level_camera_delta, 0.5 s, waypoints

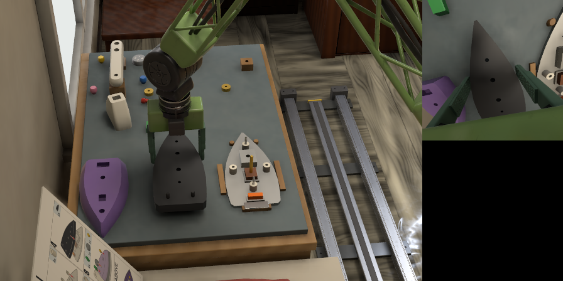R -77 1002 1120, 0 100 0, 100 0 9, 92. Base. Camera 1054, 0 65 76, 100 0 0

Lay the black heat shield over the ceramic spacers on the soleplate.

R574432507500500500492 B500500500
